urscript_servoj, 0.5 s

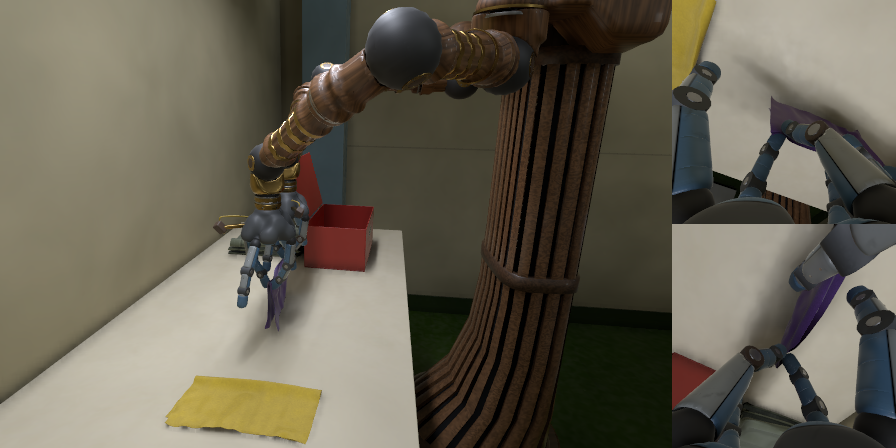R joints -2 92 -120 85 94 -60 101, 605 166 135, 0 0 -100, 96 -26 0, 0, tips 0 -8 180, 115 0 177, 0 11 179, -116 0 177. L joints 61 91 -119 108 -99 62 33, 603 371 135, 0 0 -100, 96 -28 0, 0, tips 0 9 180, 116 0 177, 0 -10 179, -115 0 177. Torso joints 455. Base. Camera 373 1265 534, 8 -96 -27, -100 -9 2
servoj([-0.0327, 1.5992, -2.1024, 1.4832, 1.6464, -1.0413, 1.7580]) # right
rq_move(255) # right
set_thumb([0.000, -0.008, 0.180]) # right
set_index([0.115, 0.000, 0.177]) # right
set_middle([0.000, 0.011, 0.179]) # right
set_ring([-0.116, 0.000, 0.177]) # right
servoj([1.0657, 1.5858, -2.0774, 1.8876, -1.7338, 1.0860, 0.5758]) # left
rq_move(255) # left
set_thumb([0.000, 0.009, 0.180]) # left
set_index([0.116, 0.000, 0.177]) # left
set_middle([0.000, -0.010, 0.179]) # left
set_ring([-0.115, 0.000, 0.177]) # left
set_torso([0.455])
set_base([0.000, 0.000, 0.0000])

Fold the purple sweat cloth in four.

servoj([-0.0220, 1.6308, -2.0833, 1.5073, 1.6691, -1.0630, 1.7567]) # right
rq_move(254) # right
set_thumb([0.000, 0.016, 0.164]) # right
set_middle([0.000, -0.022, 0.156]) # right
servoj([1.0776, 1.6081, -2.0407, 1.9058, -1.7022, 1.1168, 0.5663]) # left
set_thumb([0.000, -0.015, 0.164]) # left
set_middle([0.000, 0.022, 0.156]) # left
set_ring([-0.115, 0.000, 0.178]) # left
set_torso([0.454])
